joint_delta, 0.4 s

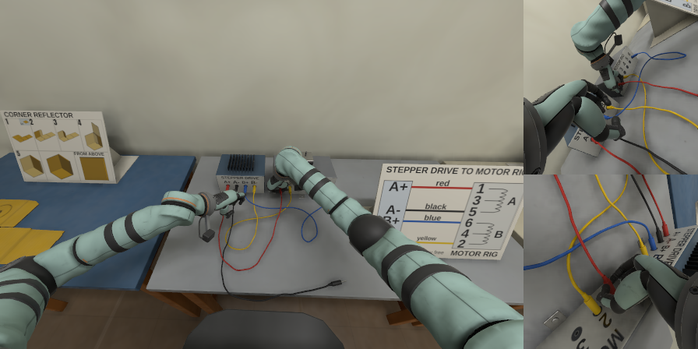R joints 56 10 -34 59 66 -94 -33, 571 -55 37, 31 -43 -85, 0 89 -46, 0, tips 20 29 89, 15 47 92, 6 38 53. L joints 31 51 -43 125 49 -59 45, 428 97 114, 22 -20 -95, -72 63 -30, 14, tips 14 -21 90, 14 -58 92, 5 -36 62. Torso joints 317. Base. Camera 102 4 599, 70 3 -71, 4 -100 0

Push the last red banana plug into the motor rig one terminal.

R525491503445493534462499t499520488i505480484m500500499 L503498498493502504496499t500500500i500500500m500500500 B500500500
